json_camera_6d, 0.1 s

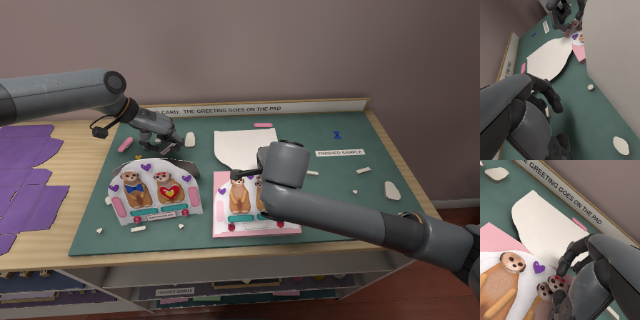R 65 47 622, 0 63 77, 1 -77 63, 9, tips 17 28 107, 25 63 109, 6 44 66, -13 42 59. L -213 -29 670, -1 63 77, -98 15 -14, 17, tips 17 -23 108, 26 -69 109, 6 -44 74, -13 -40 67. Base. Camera 555, 0 -63 -77
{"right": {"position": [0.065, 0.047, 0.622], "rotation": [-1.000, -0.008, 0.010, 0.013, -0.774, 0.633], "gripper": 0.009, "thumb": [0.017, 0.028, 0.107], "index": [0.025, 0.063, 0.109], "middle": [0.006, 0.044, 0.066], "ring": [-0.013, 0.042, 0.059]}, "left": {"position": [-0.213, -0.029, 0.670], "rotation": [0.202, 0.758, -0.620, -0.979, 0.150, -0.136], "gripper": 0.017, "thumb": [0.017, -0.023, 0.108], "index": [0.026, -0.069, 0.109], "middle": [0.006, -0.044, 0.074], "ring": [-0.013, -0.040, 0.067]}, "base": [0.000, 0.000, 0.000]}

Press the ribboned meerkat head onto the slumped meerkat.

{"right": {"position": [0.060, 0.053, 0.623], "rotation": [-1.000, -0.010, 0.011, 0.015, -0.774, 0.633], "gripper": 0.000, "thumb": [0.017, 0.031, 0.106], "index": [0.025, 0.060, 0.107], "middle": [0.006, 0.044, 0.066], "ring": [-0.013, 0.042, 0.059]}, "left": {"position": [-0.270, -0.044, 0.683], "rotation": [0.150, 0.756, -0.637, -0.989, 0.112, -0.100], "gripper": 0.017, "thumb": [0.017, -0.023, 0.107], "index": [0.026, -0.070, 0.110], "middle": [0.006, -0.044, 0.074], "ring": [-0.013, -0.041, 0.066]}, "base": [0.000, 0.000, 0.000]}
